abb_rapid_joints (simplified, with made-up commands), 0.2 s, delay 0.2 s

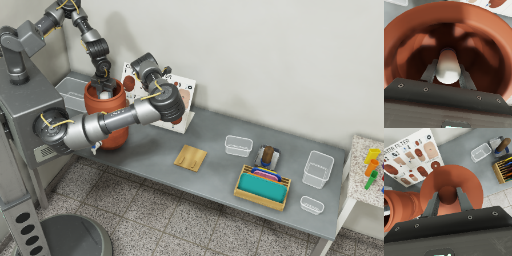R joints 113 33 -98 118 -71 -9 -26, 568 -159 433, 49 19 -85, 36 -93 0, 41. L joints 114 17 -125 121 -55 7 -141, 441 148 281, 0 0 -100, 50 -87 0, 48. Torso joints 816. Base. Camera -226 -1240 1523, 49 54 -68, 78 -62 6
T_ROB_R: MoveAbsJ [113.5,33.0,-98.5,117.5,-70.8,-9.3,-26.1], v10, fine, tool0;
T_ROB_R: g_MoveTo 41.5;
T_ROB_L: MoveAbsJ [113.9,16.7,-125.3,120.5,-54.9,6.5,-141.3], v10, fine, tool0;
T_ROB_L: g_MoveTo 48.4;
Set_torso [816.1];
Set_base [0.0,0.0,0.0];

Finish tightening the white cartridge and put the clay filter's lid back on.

T_ROB_R: MoveAbsJ [113.7,33.0,-98.4,117.7,-70.9,-9.2,-26.0], v10, fine, tool0;
T_ROB_R: g_MoveTo 31.6;
T_ROB_L: MoveAbsJ [113.6,16.6,-125.5,120.4,-54.8,6.1,-142.4], v20, fine, tool0;
T_ROB_L: g_MoveTo 70.3;
